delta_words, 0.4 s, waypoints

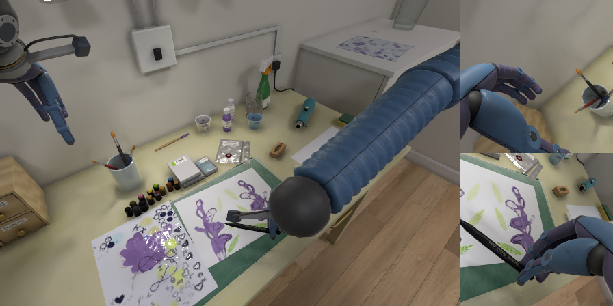R 97 500 274, -2 100 -8, 20 8 98, 6, tips 15 29 144, 23 50 142, 6 51 143, -10 44 138. L -342 263 376, 0 100 0, 61 0 -79, 90, tips 15 12 143, 23 -93 142, 6 -93 142, -10 -94 137. Camera 1313, -1 68 73, 100 1 0

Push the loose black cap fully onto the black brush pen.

R right 3 up 24 away 87 tipaway 5 ccw 6 close 6t501514499i499495498m500495498r500501500 L right 47 down 14 away 6 cw 9 close 26t500489500i500518500m500518500r500518500
